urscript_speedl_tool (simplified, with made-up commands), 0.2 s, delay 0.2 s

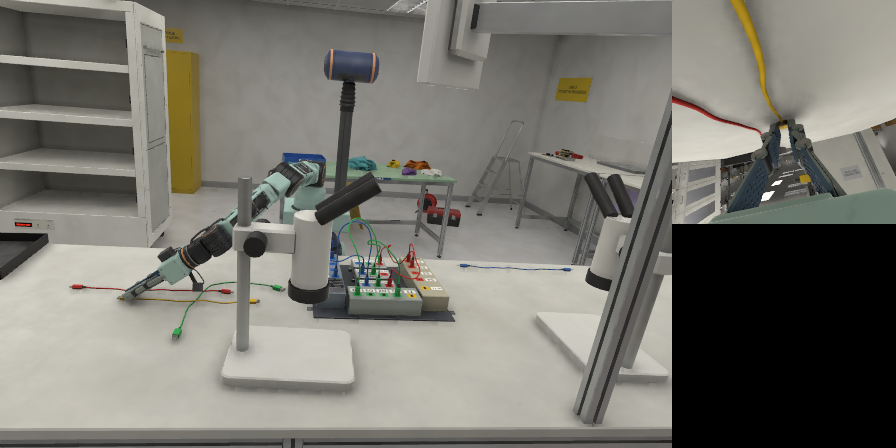R -513 584 1059, -81 58 -7, 9 1 -100, 15. Base. Camera 606, 2 31 95, 100 -8 0

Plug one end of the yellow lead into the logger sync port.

speedl(in_tool([-0.032, -0.001, -0.029, 0.00, 0.01, -0.01]), a=5)
rq_move(254)
set_base([0.000, 0.000, 0.00])
